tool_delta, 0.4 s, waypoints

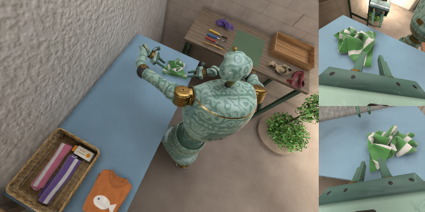R 397 1087 847, -85 50 15, 18 0 98, 36. L 159 1035 892, 81 57 -15, -18 0 -98, 36. Base. Camera 1148, 11 90 43, 99 -12 0

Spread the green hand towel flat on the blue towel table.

R483503531 L500500499500500500500 B500500500
